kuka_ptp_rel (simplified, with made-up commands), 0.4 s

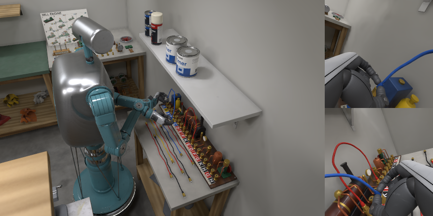R joints 9 3 -46 107 114 92 -33, 469 -140 117, 91 0 -42, 0 -100 0, 0, tips 17 36 106, 19 56 108, 7 45 63. L joints 19 -1 -42 84 115 75 -22, 555 110 78, 92 -12 -37, -14 -99 -1, 0, tips 17 -36 106, 19 -56 107, 7 -45 64. Torso joints 316. Base. Camera -26 -1102 1131, 31 70 -65, 92 -38 3

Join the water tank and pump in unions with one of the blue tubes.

L: PTP_REL {A1 -0.14, A2 0.30, A3 -1.54, A4 -5.16, A5 -5.61, A6 -2.08, A7 11.19}
L: GRIP(0.1)
